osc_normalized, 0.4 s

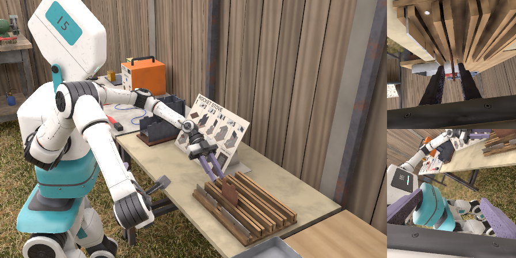R 329 -359 348, -9 90 -42, 45 -34 -83, 128. L 605 76 100, 43 -75 -50, 87 50 -1, 30. Base. Camera 454 -1222 951, 3 90 -44, 100 -3 2

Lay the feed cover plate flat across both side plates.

[0.000, 0.000, 0.000, 0.000, 0.000, 0.000, -1.00, 0.041, -0.070, -0.046, 0.000, 0.000, 0.000, 0.53, 0.000, 0.000, 0.000]
